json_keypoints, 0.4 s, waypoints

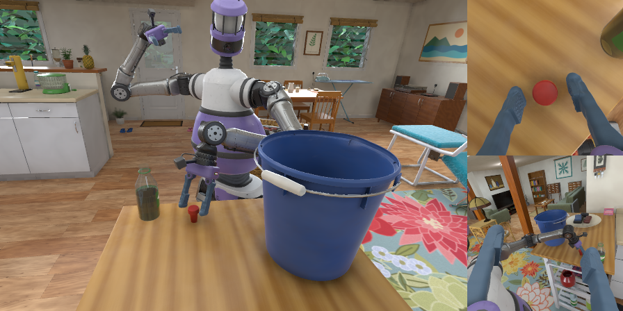R 273 -121 1432, 26 96 -7, 86 -27 -43, 100. L 593 329 979, 43 5 -90, 12 -99 1, 56. Camera 999 756 1379, -75 -54 -39, -60 80 3
{"right": {"points": [241.2, -236.1, 1439.9, 221.0, -104.6, 1457.2, 324.6, -136.7, 1405.9]}, "left": {"points": [542.2, 323.2, 1087.6, 597.9, 291.4, 979.4, 588.7, 366.4, 979.0]}}

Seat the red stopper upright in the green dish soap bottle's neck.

{"right": {"points": [241.3, -236.0, 1439.9, 221.1, -104.5, 1457.2, 324.7, -136.7, 1405.9]}, "left": {"points": [541.9, 323.3, 1087.8, 595.4, 310.4, 979.5, 590.8, 347.7, 979.3]}}
